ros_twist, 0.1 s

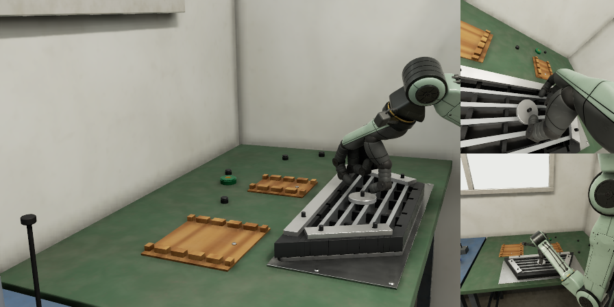R 466 91 61, 0 0 -100, 79 -61 0, 31, tips 21 22 133, 21 92 134, 8 52 88, -13 48 78. Base. Camera 387 1175 417, 31 -92 -25, -95 -31 -4

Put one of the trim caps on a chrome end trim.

twist: {linear: {x: 0.061, y: -0.235, z: 0.012}, angular: {x: 0.01, y: 0.00, z: -0.13}}
gripper: {position: 0.019}
thumb: {thumb_x: 0.004, thumb_y: 0.027, thumb_z: 0.001}
index: {index_x: 0.008, index_y: -0.036, index_z: 0.000}
middle: {middle_x: 0.000, middle_y: 0.000, middle_z: 0.000}
ring: {ring_x: 0.000, ring_y: 0.000, ring_z: 0.000}
cmd_vel: {linear: {x: 0.000, y: 0.000}, angular: {z: 0.00}}
